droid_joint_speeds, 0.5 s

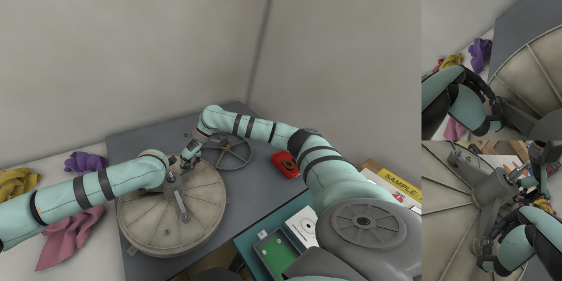R joints 54 56 -50 90 129 -83 -39, 477 -187 70, 0 0 -100, -12 99 0, 6, tips 15 25 91, 15 50 92, 6 36 62. L joints 77 19 -75 93 92 -136 170, 475 -6 69, 1 0 -100, -83 -57 0, 6, tips 15 -25 90, 15 -49 92, 6 -37 62. Torso joints 277. Base. Head -30 38. Camera 117 -45 561, 62 -39 -68, -49 -87 4

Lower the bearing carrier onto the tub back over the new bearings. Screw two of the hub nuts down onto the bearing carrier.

[-0.18, 0.31, -0.07, 0.68, -1.39, 0.87, 1.91, 1.00, 0.002, 0.021, -0.008, 0.004, -0.012, -0.010, 0.000, 0.000, -0.008, -0.24, 0.43, 0.13, 0.43, -0.96, 1.35, -2.17, 1.00, 0.002, -0.018, -0.008, 0.004, 0.012, -0.010, 0.000, 0.000, -0.009, 0.000, 0.000, 0.000, 0.000, 0.00, 0.00]
